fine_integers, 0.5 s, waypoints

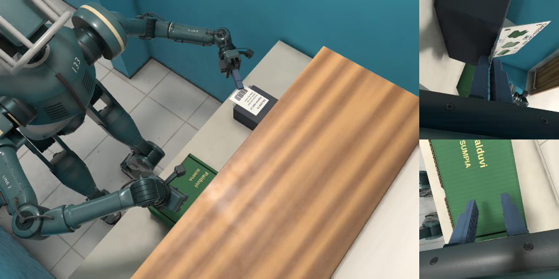R 543 -12 162, 4 41 -91, 100 2 5, 31. L 426 435 76, 81 -57 -11, 14 0 99, 5. Base. Camera 936 -243 1362, -32 31 -89, 78 63 -6
54299,-1217,16244,-19723,-20412,-4738,3122,42599,43536,7580,15032,8554,6576,459,0,0,0

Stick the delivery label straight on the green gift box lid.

56460,-2299,17644,-19431,-20133,-4383,22,42602,43592,7537,14958,8559,6573,0,2,-11,2
